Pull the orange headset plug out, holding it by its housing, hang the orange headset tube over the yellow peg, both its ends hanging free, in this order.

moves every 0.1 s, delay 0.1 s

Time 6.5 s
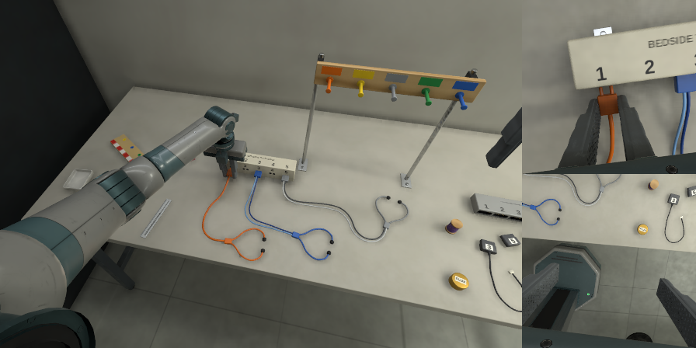C551 R597578314500600500596500474128e655530255 L471698408502599511598500480023e423620330

L498512496
L500509498
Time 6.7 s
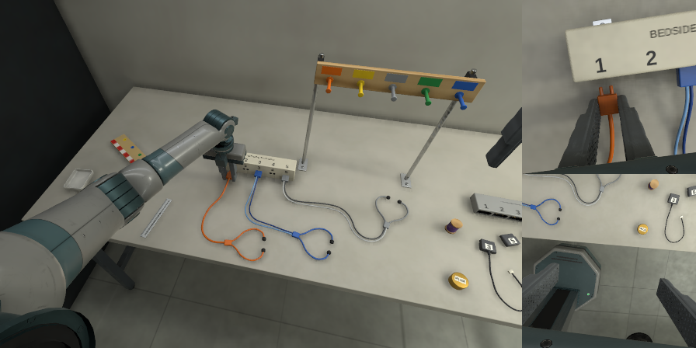C551 R598578314500600500596500474128e656530255 L470700407502599510598500480023e422621329

hold
hold
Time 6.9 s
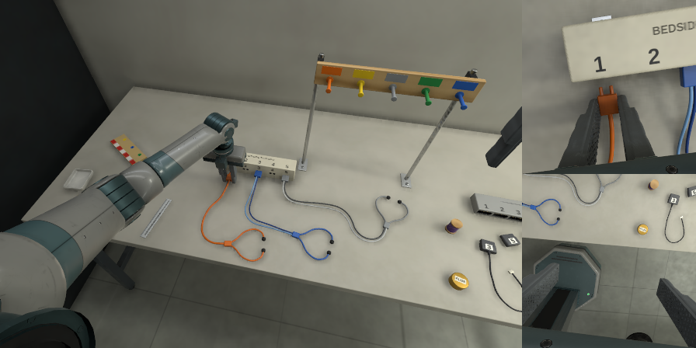C551 R597578314500600500596500474128e655530255 L470702406502599510598500479023e423622328

hold
hold
